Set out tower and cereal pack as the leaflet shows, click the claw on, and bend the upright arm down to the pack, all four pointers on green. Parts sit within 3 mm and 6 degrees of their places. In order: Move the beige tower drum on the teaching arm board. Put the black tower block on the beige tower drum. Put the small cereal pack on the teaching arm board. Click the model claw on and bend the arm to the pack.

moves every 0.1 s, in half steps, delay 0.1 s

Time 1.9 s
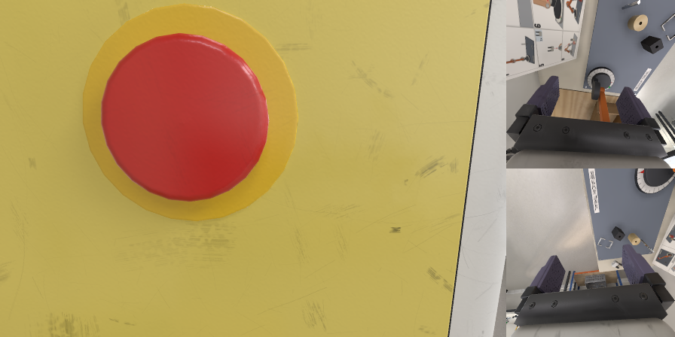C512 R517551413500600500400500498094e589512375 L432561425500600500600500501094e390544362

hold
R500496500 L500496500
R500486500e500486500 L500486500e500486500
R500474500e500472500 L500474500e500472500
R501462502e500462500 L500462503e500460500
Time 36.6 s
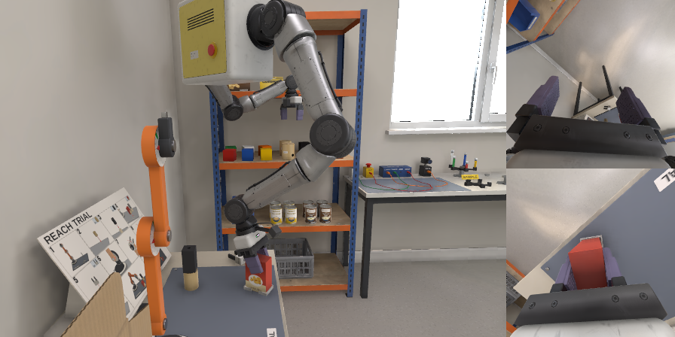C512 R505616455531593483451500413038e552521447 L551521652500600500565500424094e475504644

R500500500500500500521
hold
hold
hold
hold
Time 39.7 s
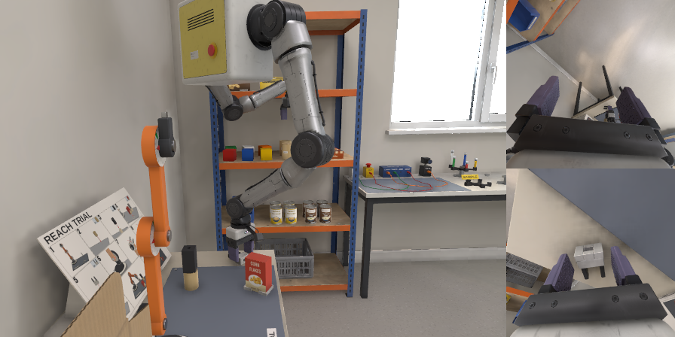C512 R489632501500600500432499426062e542532470 L550521653500600500565500424094e475504644

R502516499
hold
hold
R501500502500500500483
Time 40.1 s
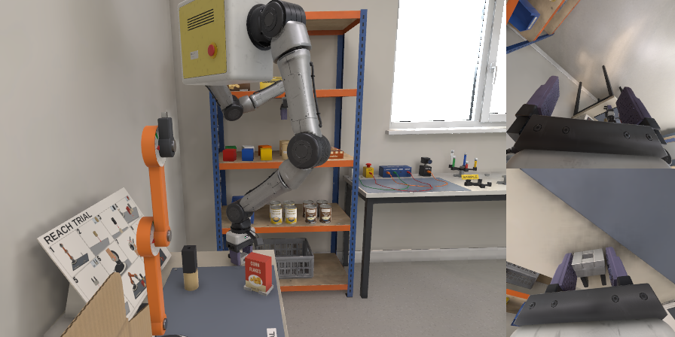C512 R489634501500600500432499426048e541532471 L551521652500600500565500424094e475504644

hold
hold
R500500500
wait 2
R500472500
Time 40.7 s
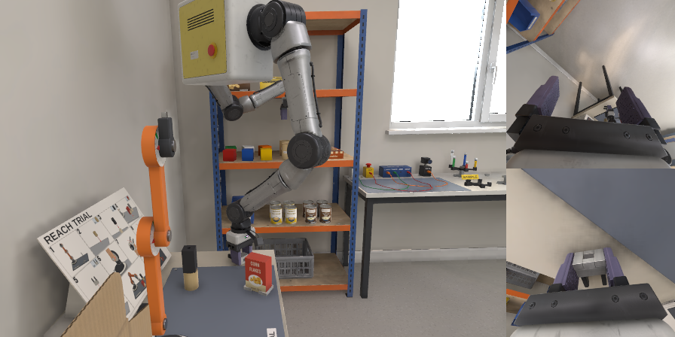C512 R489634501500600500432499426042e541532471 L550521652500600500565500424094e475504644

R500444500
R502424499e539484475
R500416500e540482477
R500410500
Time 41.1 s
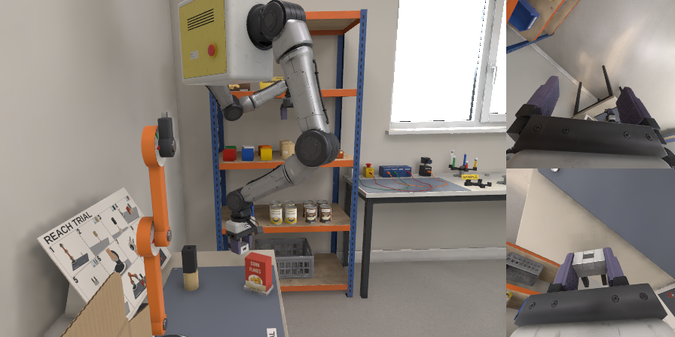C512 R489619501500600500432499426042e548529466 L551521652500600500565500424094e475504644

R499408498
R500410500
R498412501
R500426500
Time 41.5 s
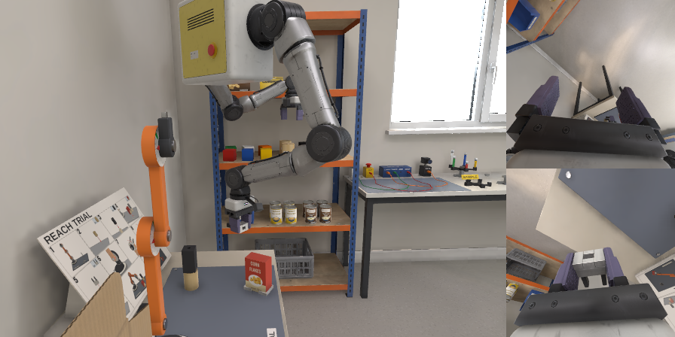C512 R489600501499600500432499426042e554526460 L551521652500600500565500424094e475504644

R500444500e513494494
R500470500
hold
hold
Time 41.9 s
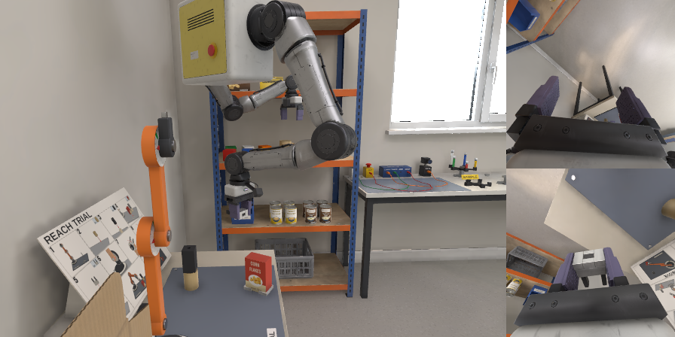C512 R489593501500600500432499426042e556525459 L550521652500600500565500424094e475504644

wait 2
R499500498501498502500
R498502491503498503500
R497502481504496505500
R494502471506494508500e504484468
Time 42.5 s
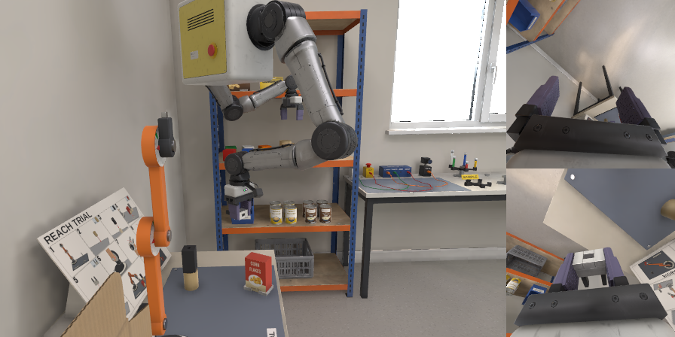C512 R489593500498600501433499426042e556524457 L550521653500600500565500424094e475504644

R489500462509492511500e505478456
R489498452512492514500e510472453
R486494446514490517500e516466447
R484488440515488521500e518460443
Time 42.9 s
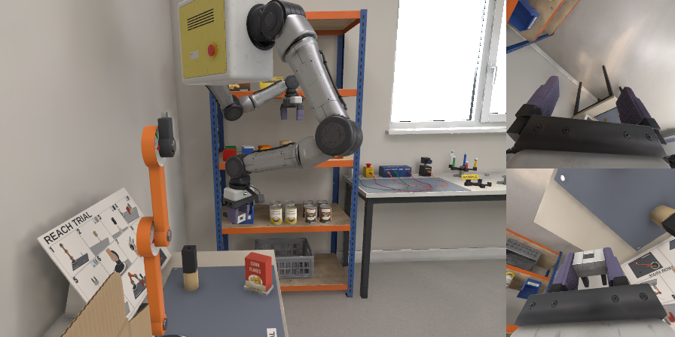C512 R486593491490599508438499422042e558518447 L550521652500600500565500424094e475504644

R482480435516486523500e519454442
R482474432519484526500e522448442
R479466429519484529500e523442444
R477460426519484531500e523440447
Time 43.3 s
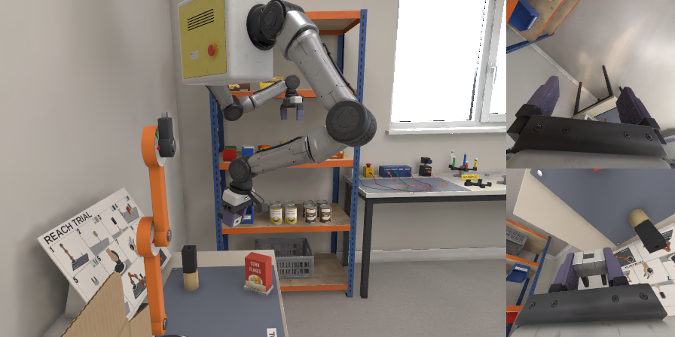C512 R483588477471594518447500415042e563508435 L550521652500600500565500424094e475504644

R475452424518482534500e524438451
R477446423520482536500e524436454
R476438421518482537500e522434458
R476430418515482540500
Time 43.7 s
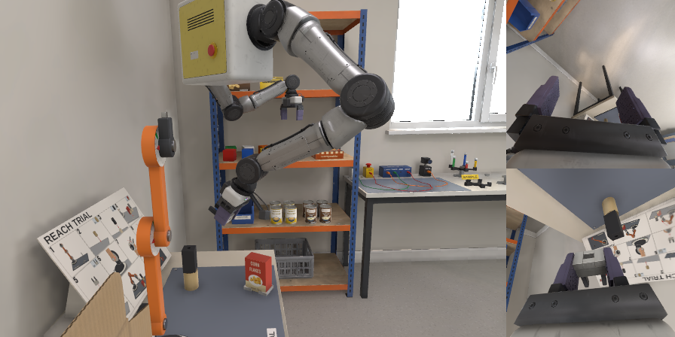C512 R477578461446581525458500409042e567494425 L551521652500600500565500424094e475504644

R477422417516482541500
R479414416515480542500
R479402410513480544500
R483386405513480547500
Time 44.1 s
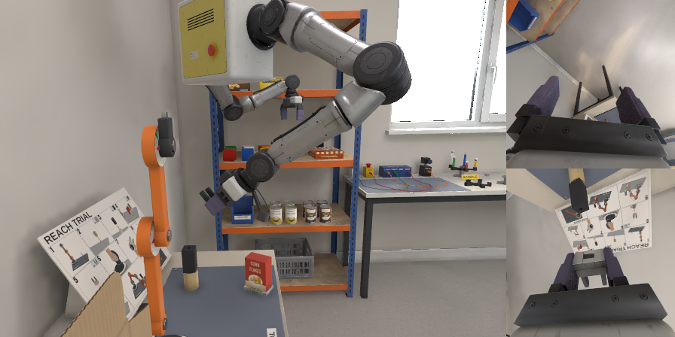C512 R473563445425561523470500405042e570484420 L550521652500600500565500424094e475504644

R486370397511478548500
R492354394509478548500
R497346400506480545500
R504352408504482539500
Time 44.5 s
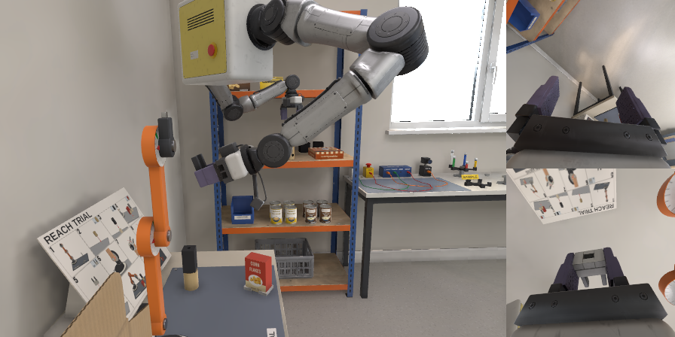C512 R470532421405527512487500401042e577463416 L550521653500600500565500424094e475504644

R509366424502484530500
R511386441501488523500
R511406454500492518500
R511426467502494514500
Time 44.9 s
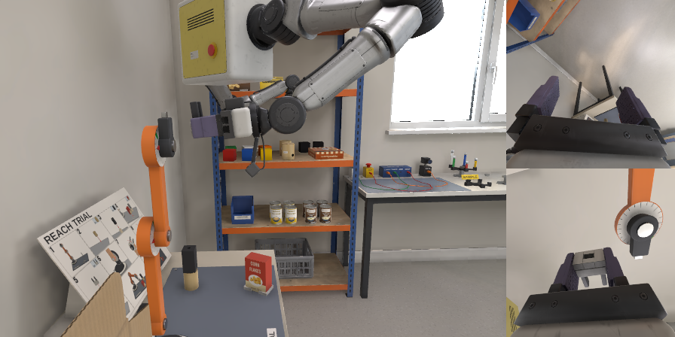C512 R472505406400507502498500400042e581448416 L551521652500600500565500424094e475504644

R511444475501494510500
R507462484501496507500
R504480492
hold
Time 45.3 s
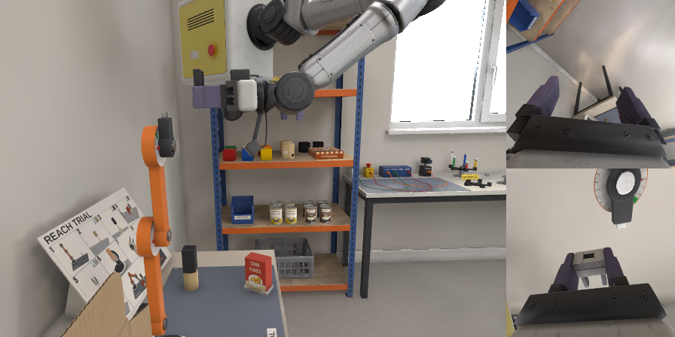C512 R474494401400500499501500400042e582442417 L551521652500600500565500424094e475504644

hold
hold
R486502486
R472504473
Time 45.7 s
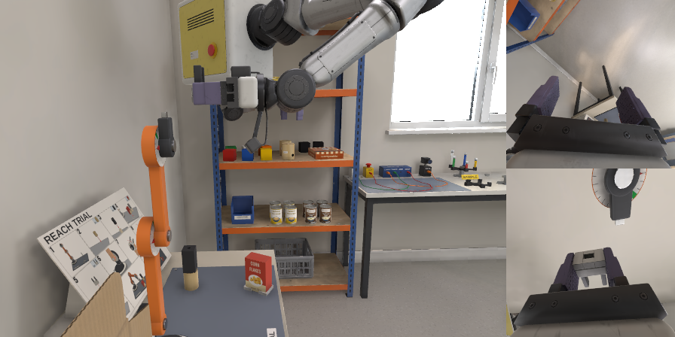C512 R474494400400500499501500400042e582443417 L551521653500600500565500424094e475504644

R465506467
R466506466
R466506466
R466506466
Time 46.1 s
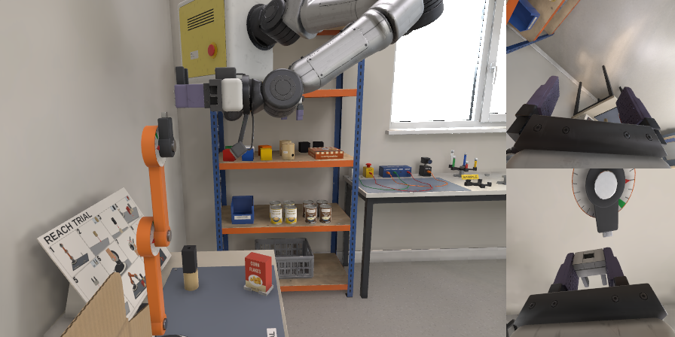C512 R466495393400500499501500400042e578452415 L550521652500600500565500424094e475504644

R470506468498498501500
R474504472
R483502483
hold
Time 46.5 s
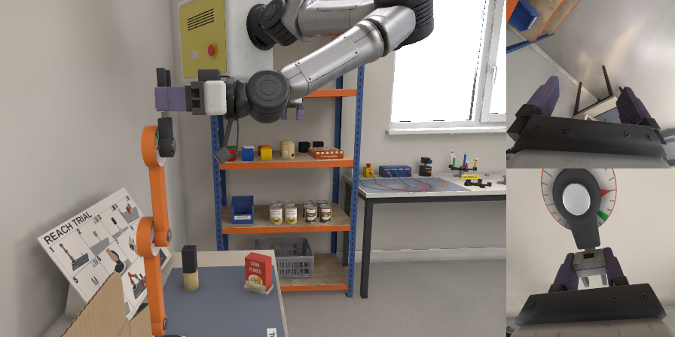C512 R460496388400499499501500400042e575458413 L550521652500600500565500424094e475504644

hold
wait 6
R502500499
R503502497502502499500
R502506499
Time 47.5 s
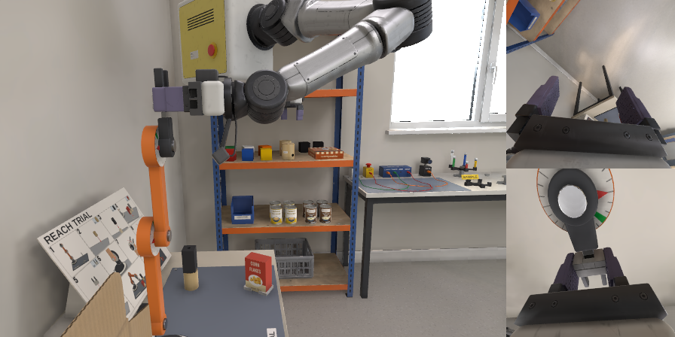C512 R461496387400500499501500400042e575458413 L550521652500600500565500424094e475504644

R500506500
R500508500
R500510500
hold
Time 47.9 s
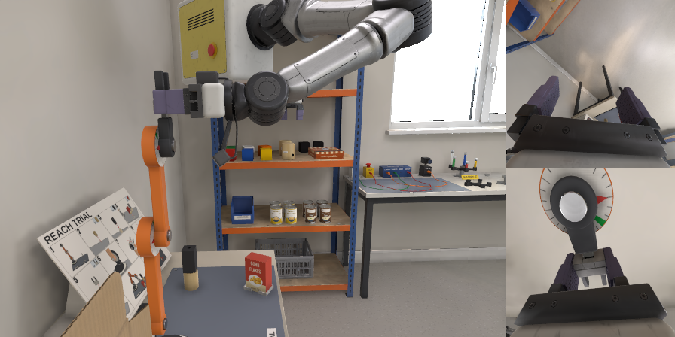C512 R461497387400500500500500400042e574459413 L551521652500600500565500424094e475504644

hold
hold
hold
R500504500
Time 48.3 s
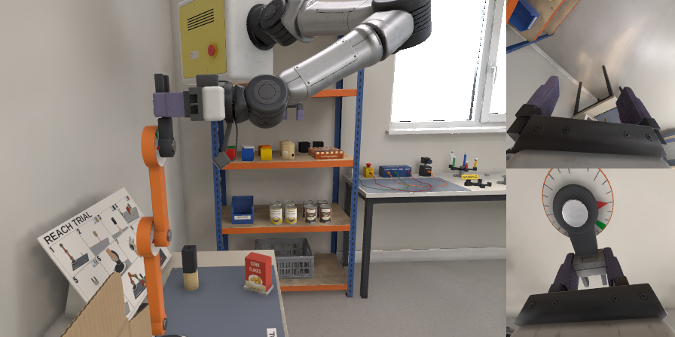C512 R461498387400500499501500400042e574459413 L550521652500600500565500424094e475504644

R500508500
R500512500
R500512500
R500514500
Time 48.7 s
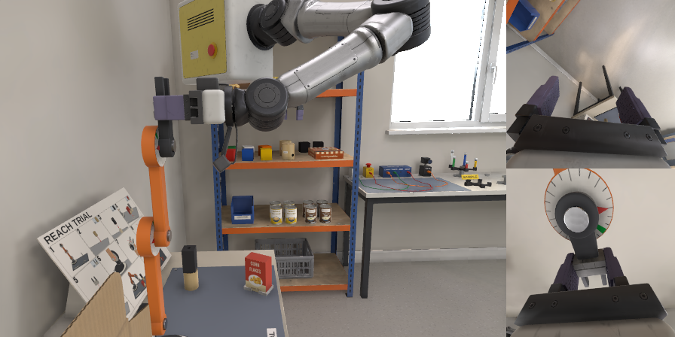C512 R461499387400499500500500400042e574460413 L551521652500600500565500424094e475504644

R500518500
R501518502
hold
R501512502
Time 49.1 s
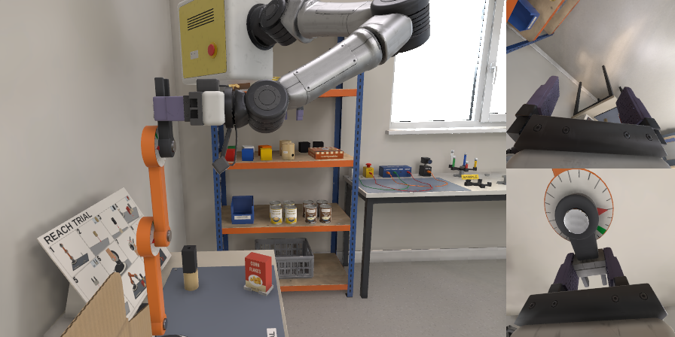C512 R461500387400499500500500400042e574460413 L551521652500600500565500424094e475504644

R501506502
R501502502
R501496502
hold
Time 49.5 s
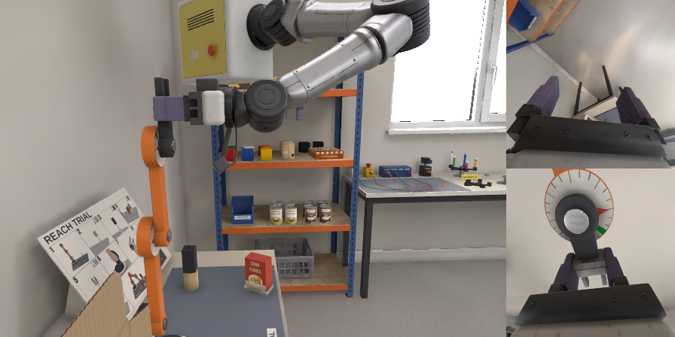C512 R461500387400499500500500400042e574460413 L550521652500600500565500424094e475504644

R501496502
hold
hold
R500496497500510500500
R500498494500522500500
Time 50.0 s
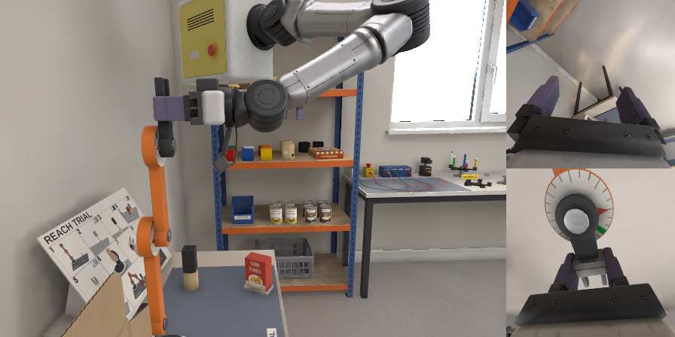C512 R461500387400499502498500400042e573460413 L550521653500600500565500424094e475504644

R499498490500534500500
R498498488500542500500
R497498490498546501500
R498498491496546501500
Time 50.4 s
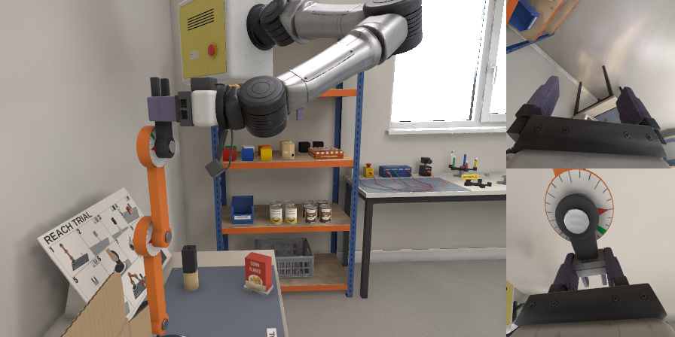C512 R460500385405500530470500405042e567463410 L550521653500600500565500424094e475504644

R500500497488538505500
R503500503479528510500
R507502512469516516500
R510504518463506521500
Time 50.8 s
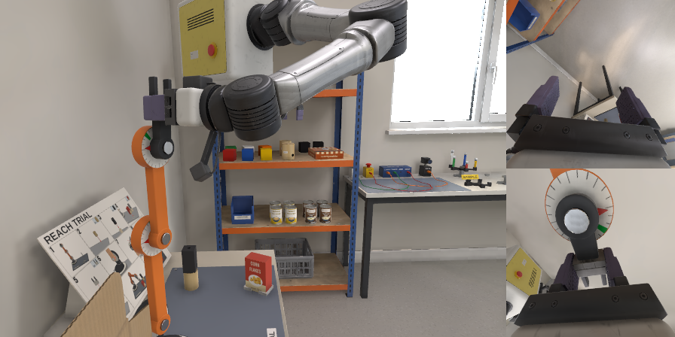C512 R461500386413500549451486414042e561466408 L550521653500600500565500424094e475504644

R512506521457502523500
R514508522457502523500
R512510521457502523500
R512512521458502525500
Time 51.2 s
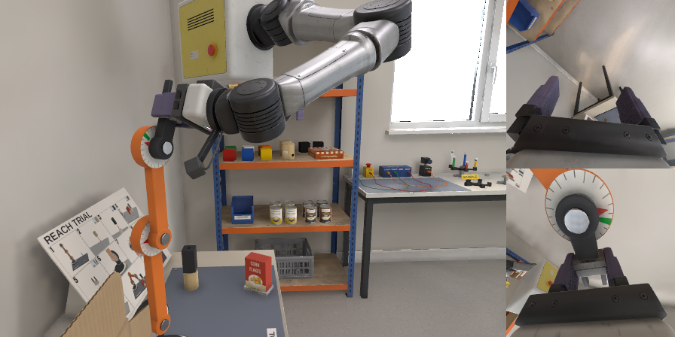C512 R464502391413500550456453423042e564466409 L550521653500600500565500424094e475504644

R516514526458502525500
R521516534458502525500
R527520548460502523500
R532524557461502522500
